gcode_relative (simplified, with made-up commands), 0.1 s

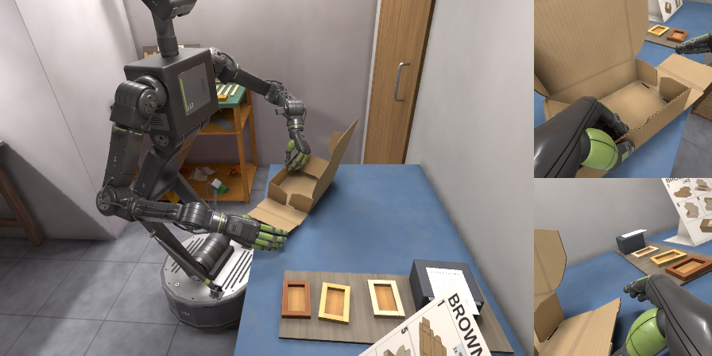R 480 -278 47, 41 71 -57, 90 -40 16, 96, tips 15 -13 123, 21 106 124, 4 106 125, -13 107 122, -28 104 103. L 430 31 72, -33 -44 -83, -91 40 15, 0, tips 18 -40 124, 22 -53 126, 4 -49 124, -12 -45 120, -27 -50 110. Base. Camera 801 -939 694, -36 76 -54, 92 39 -6

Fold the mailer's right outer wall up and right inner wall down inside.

T1 G91 G1 X6.1 Y6.1 Z1.3 A1.4 B1.2 C3.4 S96.0
T2 G91 G1 X-3.3 Y0.8 Z-12.3 A-0.4 B-3.1 C-0.2 S0.0
